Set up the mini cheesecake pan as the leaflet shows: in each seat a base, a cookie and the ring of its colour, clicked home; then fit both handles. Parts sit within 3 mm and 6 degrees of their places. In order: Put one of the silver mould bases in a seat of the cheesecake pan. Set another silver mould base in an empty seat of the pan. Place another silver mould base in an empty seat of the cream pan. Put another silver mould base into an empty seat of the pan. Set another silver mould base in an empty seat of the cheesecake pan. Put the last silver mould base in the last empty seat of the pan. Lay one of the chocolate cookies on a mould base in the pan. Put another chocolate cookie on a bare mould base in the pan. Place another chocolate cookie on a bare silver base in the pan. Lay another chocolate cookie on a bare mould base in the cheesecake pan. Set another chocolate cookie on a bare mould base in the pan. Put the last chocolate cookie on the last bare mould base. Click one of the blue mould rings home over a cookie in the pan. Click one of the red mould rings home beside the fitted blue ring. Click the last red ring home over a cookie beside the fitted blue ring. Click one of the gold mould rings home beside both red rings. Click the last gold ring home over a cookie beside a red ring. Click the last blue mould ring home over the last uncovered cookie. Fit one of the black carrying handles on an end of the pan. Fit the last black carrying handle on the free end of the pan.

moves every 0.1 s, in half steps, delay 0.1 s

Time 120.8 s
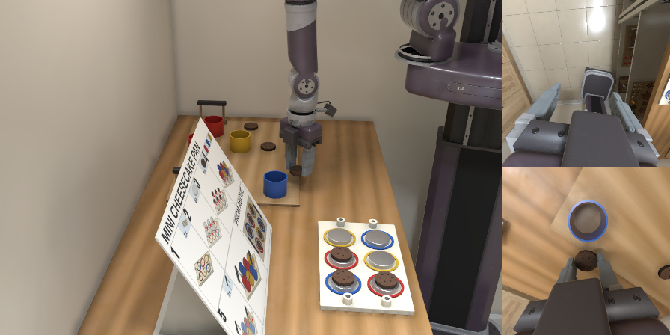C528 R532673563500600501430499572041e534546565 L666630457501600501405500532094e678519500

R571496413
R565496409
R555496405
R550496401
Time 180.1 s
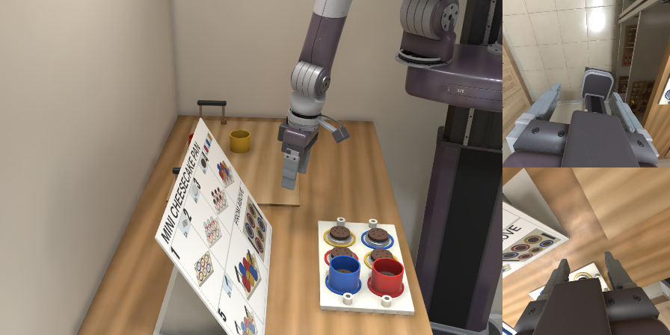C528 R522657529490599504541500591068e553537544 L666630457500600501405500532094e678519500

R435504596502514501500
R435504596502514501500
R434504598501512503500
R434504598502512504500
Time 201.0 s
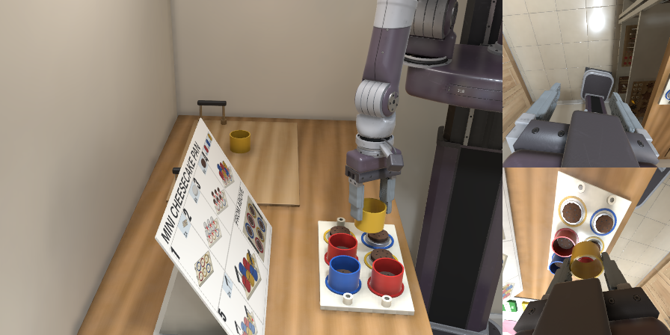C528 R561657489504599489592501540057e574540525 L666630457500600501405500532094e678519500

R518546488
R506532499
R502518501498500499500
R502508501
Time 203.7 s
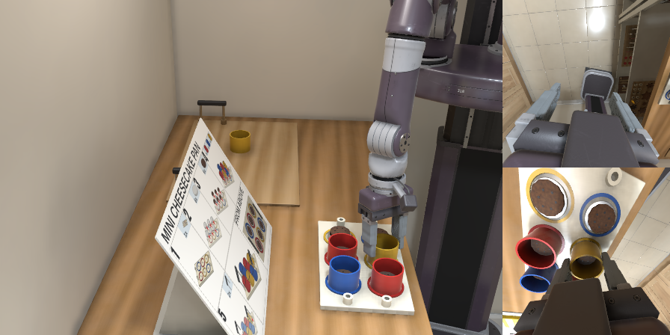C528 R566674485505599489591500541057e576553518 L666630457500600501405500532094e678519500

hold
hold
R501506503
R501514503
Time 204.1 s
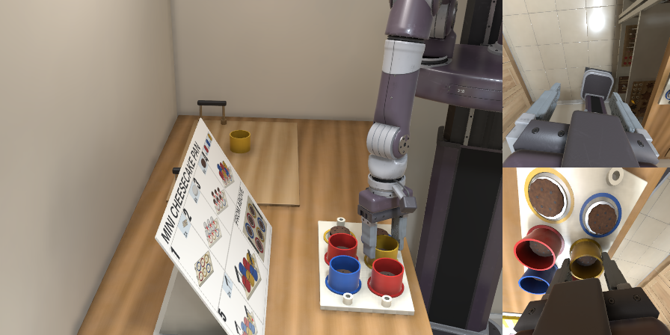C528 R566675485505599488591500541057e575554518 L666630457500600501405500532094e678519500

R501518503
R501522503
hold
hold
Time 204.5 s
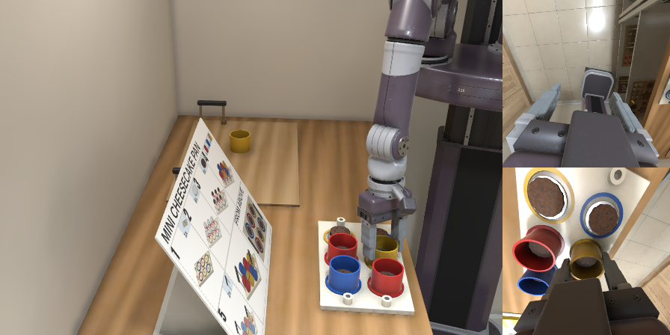C528 R566676485505599488591500541057e575555517 L667630457500600501405500532094e678519500

R501508503
R502502504
R501498503
hold
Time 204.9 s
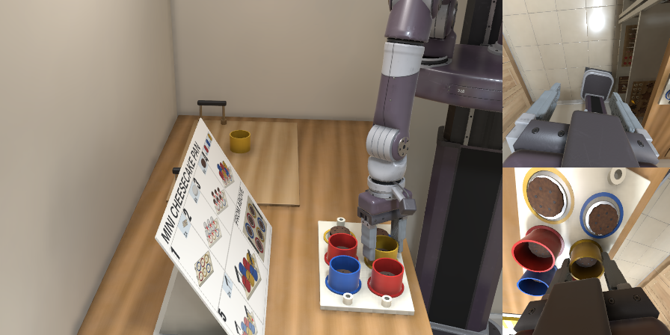C528 R566676485505599488591500541057e575555518 L666630457500600501405500532094e678519500

R501496503
hold
hold
R501498503502500501511
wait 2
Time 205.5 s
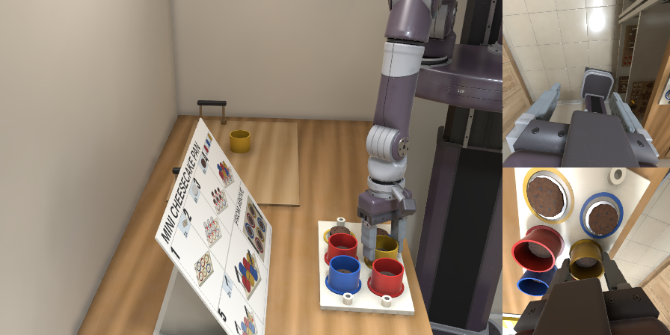C528 R566676485505599488591500541057e575555517 L666630457500600501405500532094e678519500

R502500504
hold
hold
hold
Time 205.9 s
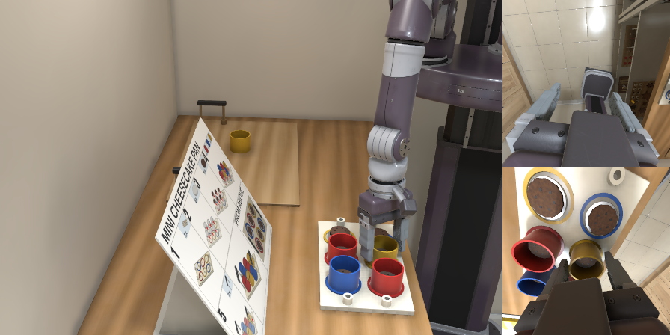C528 R566676485505599489591500541068e575555517 L666630457500600501405500532094e678519500

hold
R502490501
R501478503
R499460504
R495444511
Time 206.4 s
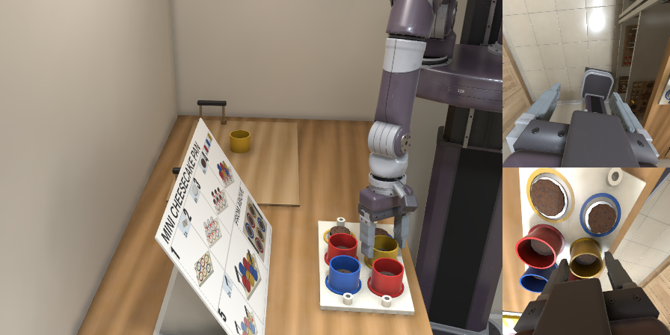C528 R566673485504599489591501541068e576553518 L666630457500600501405500532094e678519500

R484434532
R470434557503500499500
R457456580504500501500
R449480593
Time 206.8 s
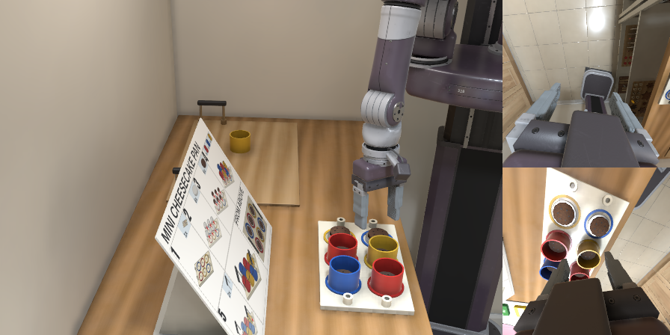C528 R562660493504599489591501541068e575541525 L666630457500600501405500532094e678519500

R447496599504500501500
R447502599
R447504599503500502500
R447504602e463502560 Le498500499
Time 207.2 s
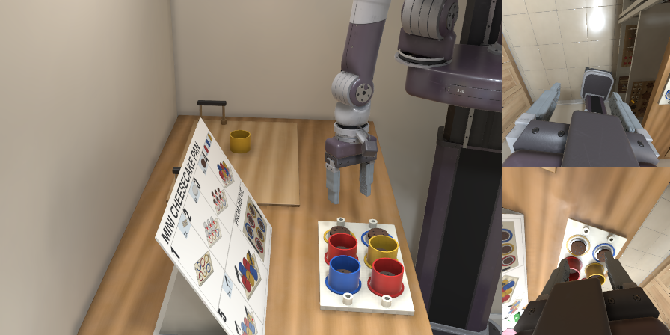C528 R550659513504599491591500541068e567537536 L666630457500600501405500532094e678519500

R447504602505500503500e463500560
R447504602e461500556
R449504600e460502557
R449506600504500501500e463506560 Le500500500
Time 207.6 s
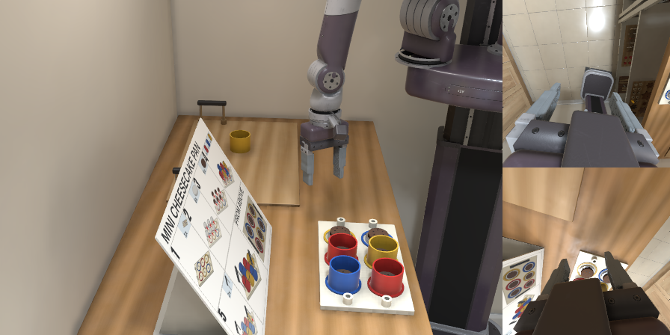C528 R539660534503600492591501541068e559537549 L666630457500600501405500532094e678519500

R449506600506500502500
R449504600
R447502599505502503500
R447502599
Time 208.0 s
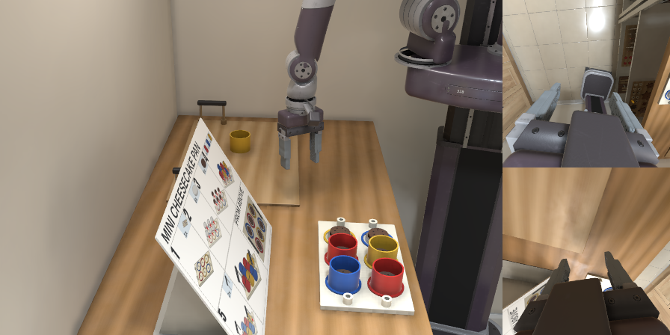C528 R528661554503600494591500541068e552538563 L666630457500600501405500532094e678519500

R447504599
R447504599503500502500
R447504599505500503500
R446502601
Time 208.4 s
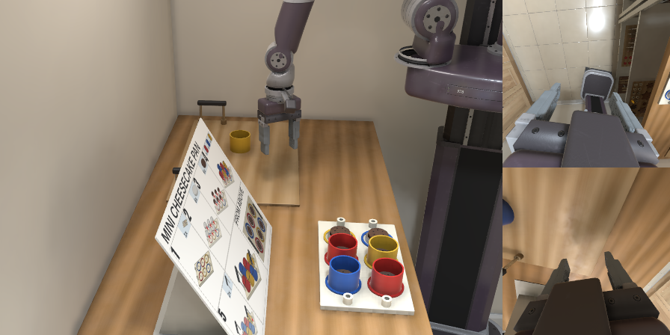C528 R516661575502600495591501541068e546541576 L666630457500600501405500532094e678519500

R447502599506500502500
R447502599
R447504599
R448504597503500502500
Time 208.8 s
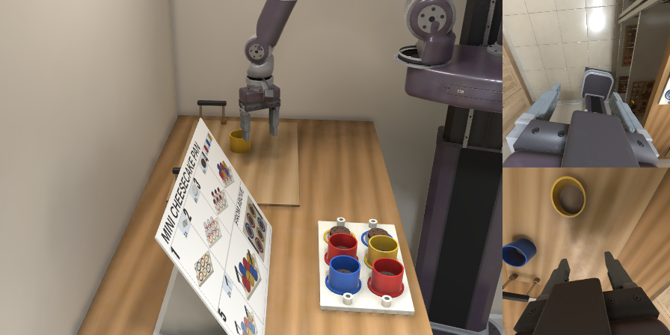C528 R505662595501600497591500541068e541545588 L666630457500600501405500532094e678519500

R452506591505500503500
R460510579
R470516557
R482520534
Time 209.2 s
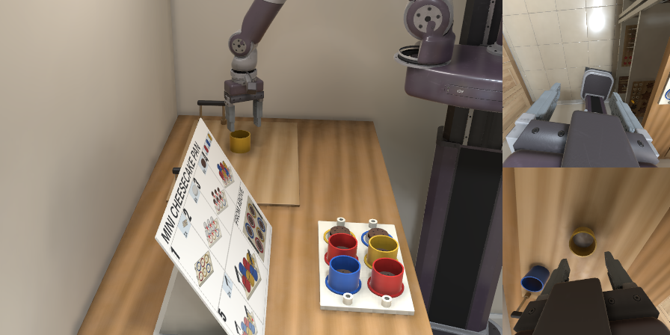C528 R496664613501600499591500541068e538552599 L666630457500600501405500532094e678519500

R493516517
R500508507
hold
hold
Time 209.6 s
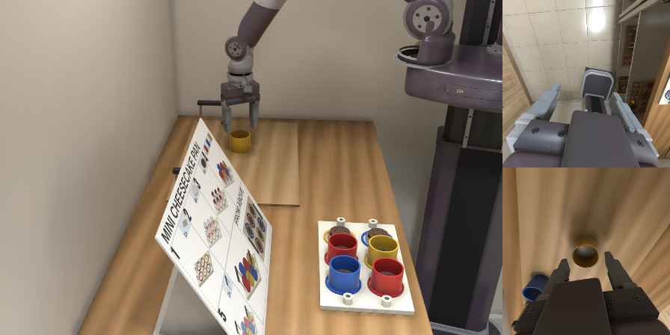C528 R494667616500600499591500541068e536557601 L666630457500600501405500532094e678519500

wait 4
R503498499
hold
hold
hold
R501512498 Le497494493
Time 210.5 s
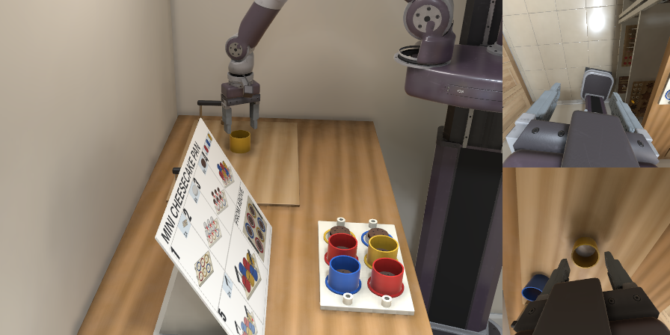C528 R494667616500600500591500541068e536557601 L666630457500600501405500532094e678519500

R499526497502500501500
R498532499
R502530501
R502520501
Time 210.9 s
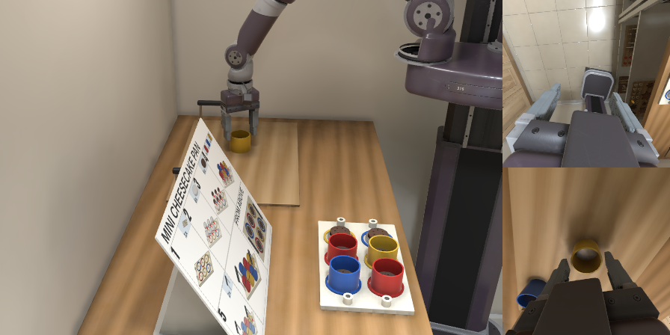C528 R493673616500600500591500541068e535560601 L666630457500600501405500532094e678518499

R503514502
R502506501
R503502499
R503500499
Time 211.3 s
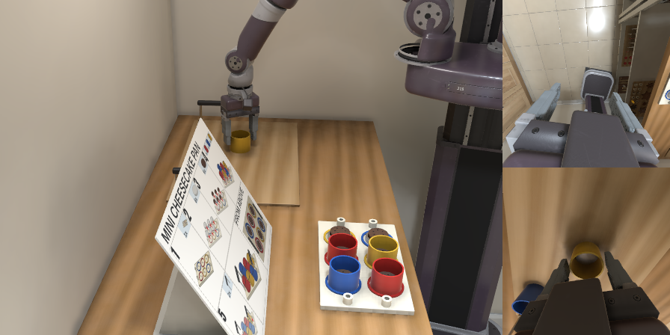C528 R493676616500600500591500541068e534564602 L666630457500600501405500532094e678518499

hold
hold
hold
R502498501500500500480
hold
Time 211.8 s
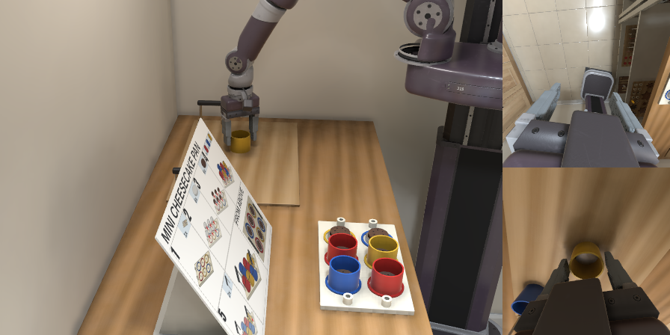C528 R494676616500600500591500541068e534564602 L666630457500600501405500532094e678518499

hold
hold
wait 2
R503486499
R504472498
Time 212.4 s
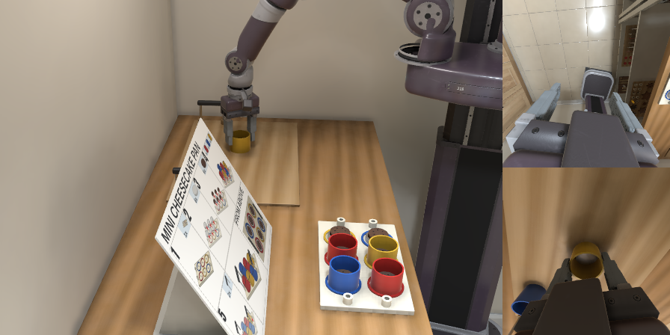C528 R493676616500600500591500541057e534564602 L666630457500600501405500532094e678518499

R510458485
R518452469
R532462440
R545476417
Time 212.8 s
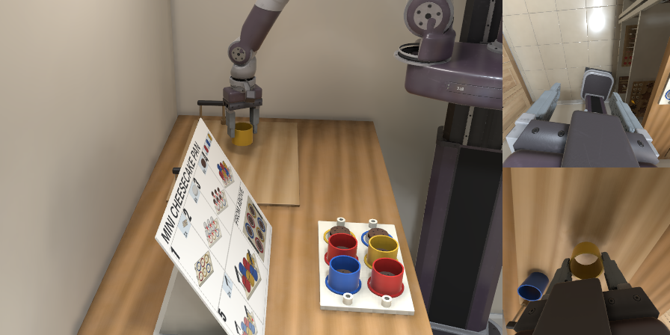C528 R496668611499600501591500541057e536556599 L666630457500600501405500532094e678518499

R551488404
R553494401
R552498403
R552500403
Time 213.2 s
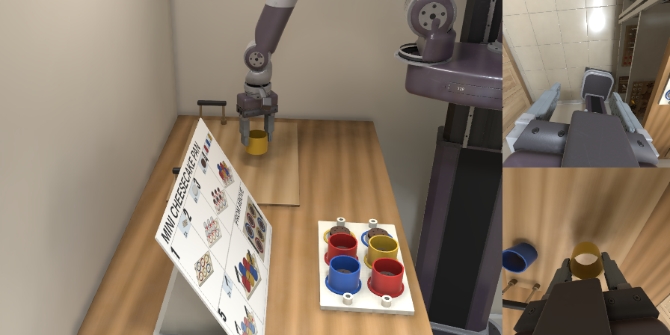C528 R506666591499600501591500541057e539548588 L666630457500600501405500532094e678518499

R553498401
R553498401
R553498401
R552498403
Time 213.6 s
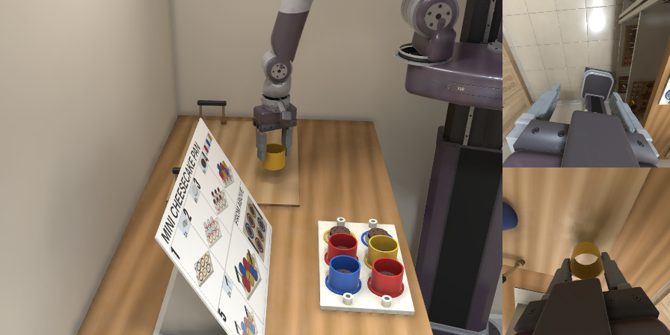C528 R516666570499600501591500541057e543545574 L666630457501600501405500532094e677518499

R552498403
R553498401
R552498403
R550498401
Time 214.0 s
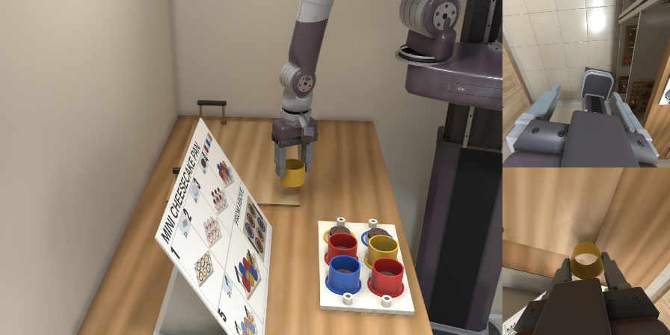C528 R526666549499600501591500541057e548543559 L666630457501600501405500532094e677518499

R550498401
R551498400
R550498401
R552498403
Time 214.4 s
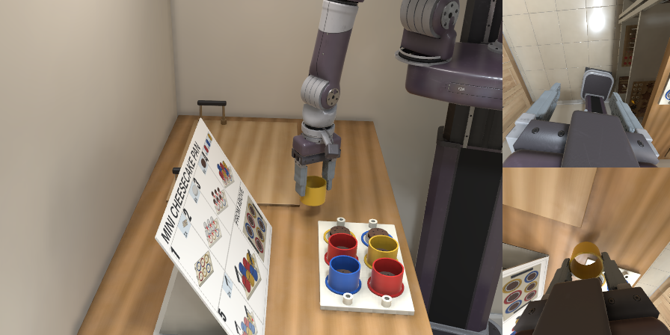C528 R536666528499600501591500541057e556543544 L666630457500600501405500532094e677518499

R549500408
R543502416
R534506437
R524508453
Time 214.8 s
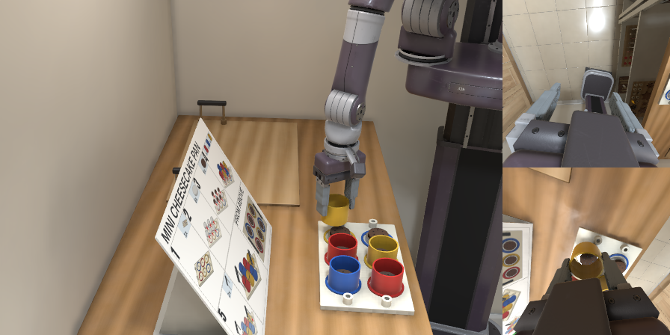C528 R546667509499600501591500541057e564545532 L666630457500600501405500532094e678518499

R514510475
R504510493
R500506500
hold
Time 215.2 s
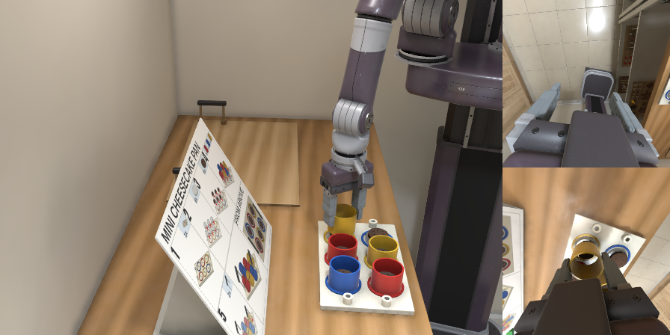C528 R548669504500600500591500541057e566548528 L666630457500600501405500532094e678518499

hold
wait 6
R501504506
R501510510
R500514507
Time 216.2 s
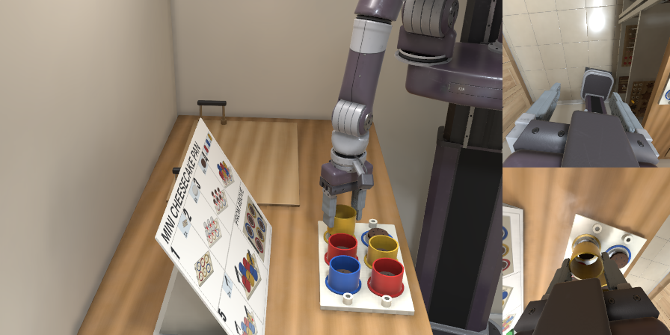C528 R548669505500600500591500541057e566549528 L666630457500600501405500532094e678518499

R501516503
R502516501
R501514503
R499510502
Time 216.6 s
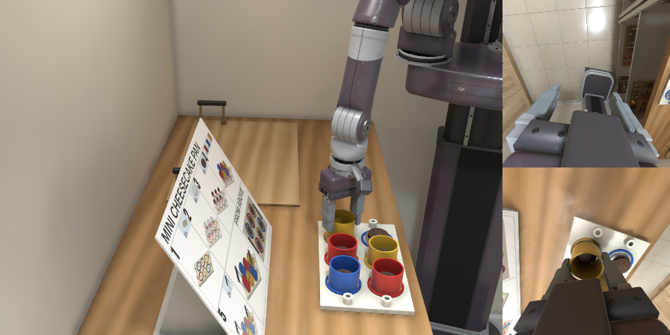C528 R548673505500600500591500541057e565552528 L666630457500600501405500532094e678518499

R501508503
R502504501
hold
hold
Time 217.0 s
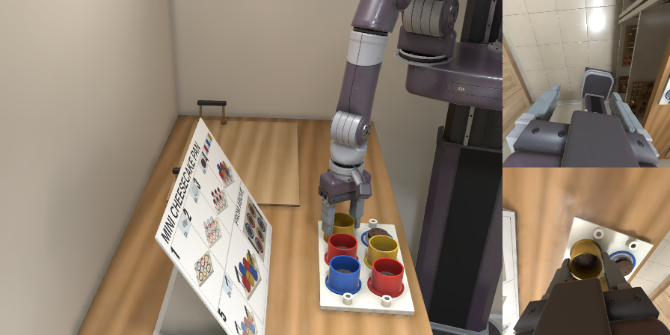C528 R548675505500600500591500541057e564554527 L666630457500600501405500532094e678518499

R502506501
R502510501
R502516501
R501518503
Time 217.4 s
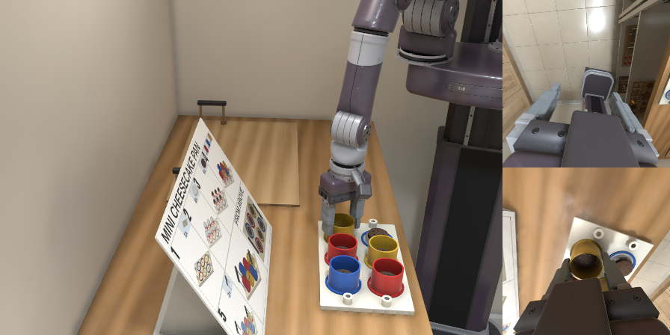C528 R548675505499600500591500541057e564554527 L667630457500600501405500532094e678518499

R501518503
hold
R501508503
R501502503
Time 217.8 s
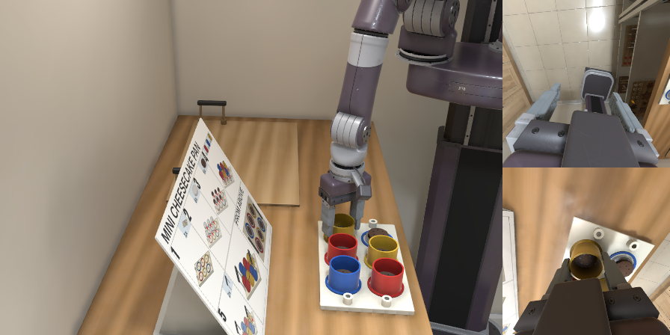C528 R548676505500600500591500541057e564554527 L667630457500600501405500532094e677518499

R501500503
hold
R501498503
hold
hold
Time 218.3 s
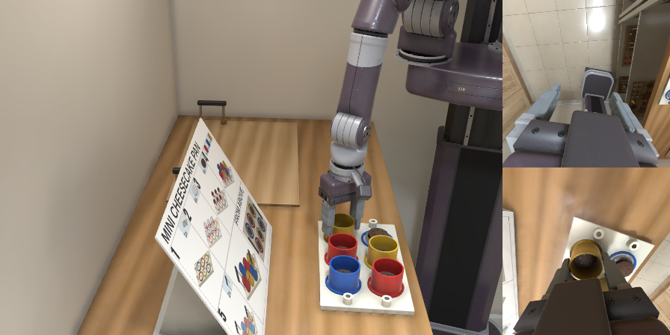C528 R548676505500600500591500541057e564554527 L666630457500600501405500532094e678518499

hold
R501496503
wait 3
R501496503500500500511
R501498503
hold
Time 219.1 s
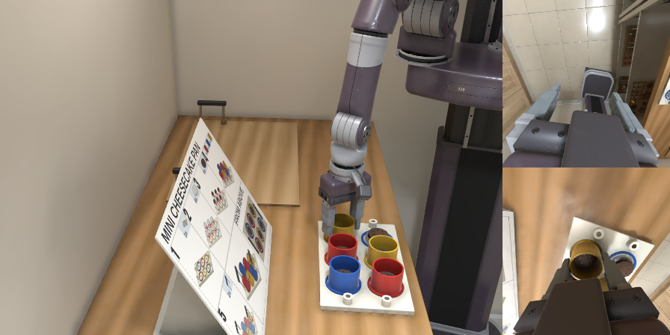C528 R548676505500600500591500541068e564554527 L666630457500600501405500532094e678518499

hold
hold
hold
R502490501
R502478501
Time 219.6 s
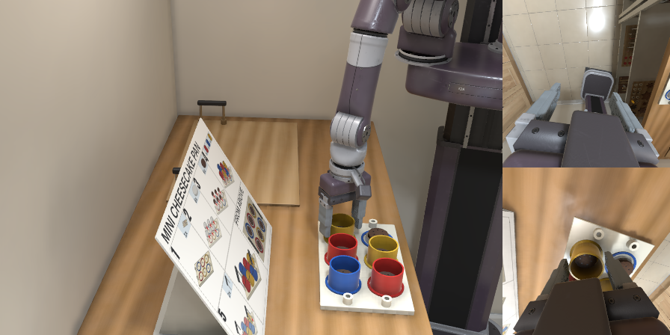C528 R548676505500600500591500541068e564554527 L666630457500600501405500532094e678518499

R499460504
R493444510502498501500
R476434525
R456434541503498499500
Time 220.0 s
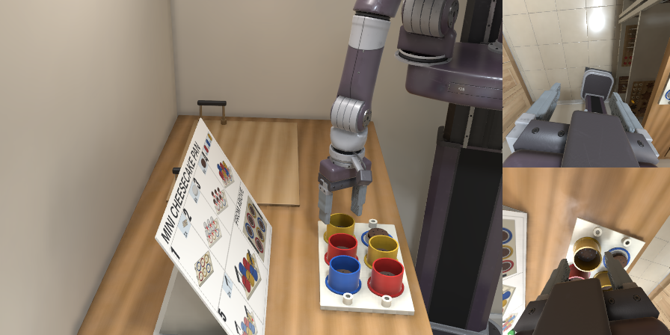C528 R547666507499600500591501542068e566547530 L666630457500600501405500532094e678518499

R438452558504498501500
R426476569504498501500
R420494574504498501500
R421500577504498501500
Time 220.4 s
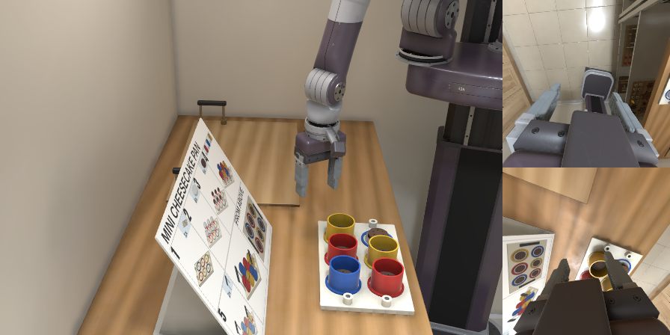C528 R533658519499600502590500543068e560540539 L666630457500600501405500532094e678518499

R421500577503498502500
R419500576505498503500
R420500579505498503500
R421500577
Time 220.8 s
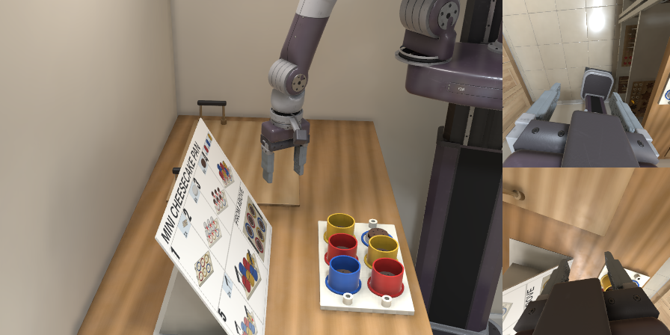C528 R516658535499600505590499545068e550541549 L666630457500600501405500532094e678518499

R419500576503498502500
R417500575504496505500
R419500576
R421500577505498503500
